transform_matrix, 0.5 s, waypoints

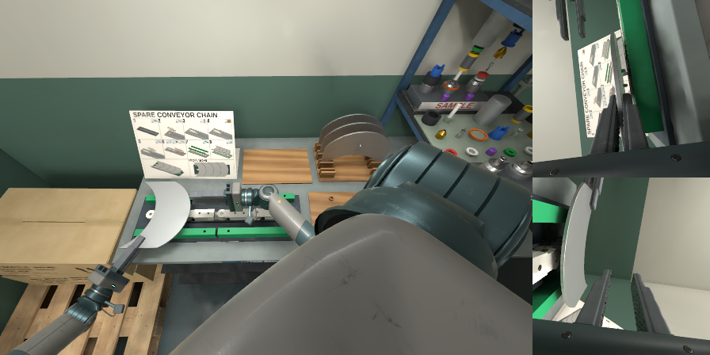R 573 -141 165, 67 74 0, 0 0 100, 30. L 617 79 71, 39 -92 -2, 0 2 -100, 6. Base. Head -43 54. Camera 109 -49 852, 42 -40 -81, -68 -73 0
right matrix: -0.741 -0.002 0.671 0.573 0.671 -0.002 0.741 -0.141 0.000 1.000 0.003 0.165; gripper: 0.030
left matrix: -0.920 -0.003 0.391 0.617 -0.391 0.019 -0.920 0.079 -0.005 -1.000 -0.018 0.071; gripper: 0.006
base: 0.000 0.000 0.000
head: -0.750 0.948

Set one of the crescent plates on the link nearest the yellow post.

right matrix: -0.741 -0.002 0.671 0.573 0.671 -0.001 0.741 -0.141 -0.001 1.000 0.002 0.165
left matrix: -0.920 0.007 0.391 0.618 -0.391 -0.023 -0.920 0.078 0.002 -1.000 0.024 0.068; gripper: 0.000
